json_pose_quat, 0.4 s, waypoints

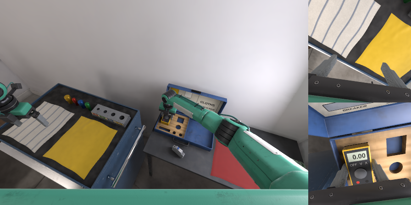R 667 -90 46, 0 -1 -100, -37 -93 1, 55. L 441 545 322, 0 0 -100, 0 -100 0, 110. Base. Head 0 49. Camera 133 3 827, 65 0 -76, 0 -100 0
{"right": {"position": [0.667, -0.090, 0.046], "rotation": [0.006, 0.982, -0.188, 0.000], "gripper": 0.055}, "left": {"position": [0.441, 0.545, 0.322], "rotation": [0.001, 1.000, 0.000, -0.001], "gripper": 0.110}, "base": [0.000, 0.000, 0.000], "head": [0.002, 0.860]}

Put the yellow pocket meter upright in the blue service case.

{"right": {"position": [0.667, -0.090, 0.036], "rotation": [0.006, 0.982, -0.188, 0.001], "gripper": 0.045}, "left": {"rotation": [0.000, 1.000, 0.000, -0.001]}, "head": [0.004, 0.859]}
